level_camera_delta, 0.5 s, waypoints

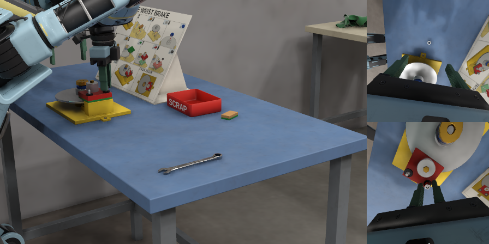R -236 441 1719, 0 100 1, 19 -1 98, 22. L -378 400 1913, 0 100 1, 84 -1 54, 95. Base. Camera 533, -1 31 95, 100 2 0

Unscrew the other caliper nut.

R500501501500493500478 L499499500 B500500500
